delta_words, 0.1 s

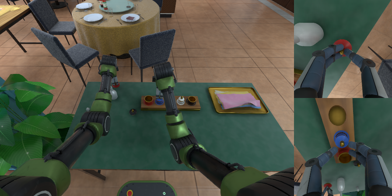R 74 618 509, -1 100 -6, -8 -6 -99, 26, tips 0 -22 145, 12 21 147, -12 21 146. L -226 674 662, 0 100 0, -30 0 96, 1, tips 0 10 145, 12 -7 146, -12 -8 146. Base. Head 0 52. Camera 727, 0 79 61, 100 0 0

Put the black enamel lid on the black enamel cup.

R left 33 up 6 near 15 tipaway 1 ccw 4 close 1t500500500i500500500m500501500 L left 16 up 22 ccw 2 close 1t500492497i500504498m500506498 B500500500
